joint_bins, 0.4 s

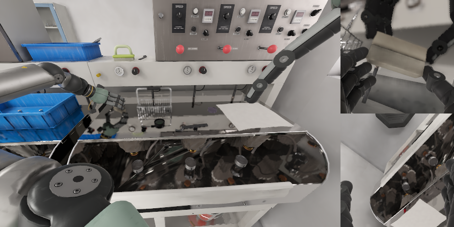R joints 163 8 -128 81 77 108 -144, 337 7 284, 0 0 -100, 0 100 0, 126, tips 0 -75 145, 23 74 147, 0 74 147, -23 74 147. L joints 59 130 -60 104 -42 26 20, 368 698 27, 70 5 -72, -28 93 -22, 70, tips 0 43 145, 23 -47 147, 0 -44 147, -23 -38 147. Torso joints 811. Camera 119 63 349, 63 56 -54, 67 -75 0

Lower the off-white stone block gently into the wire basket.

128 128 128 128 128 128 128 255 128 128 128 128 128 128 128 128 128 128 128 128 124 135 142 127 120 138 131 111 128 127 128 128 129 128 128 129 128 128 128 128 128
